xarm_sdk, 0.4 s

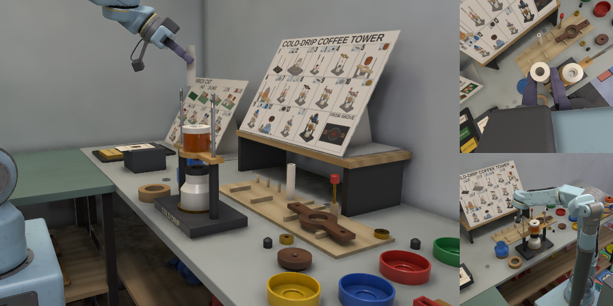R 513 66 1157, 69 -34 -64, -45 -90 -1, 19. Camera 115 -840 1146, 48 85 -21, 87 -49 0
arm.set_servo_cartesian([512.6, 65.7, 1157.1, -179.1, -50.5, -27.2])
arm.set_gripper_position(222)

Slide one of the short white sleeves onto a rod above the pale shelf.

arm.set_servo_cartesian([486.8, 67.1, 1160.8, -179.9, -50.5, -23.6])
arm.set_gripper_position(108)
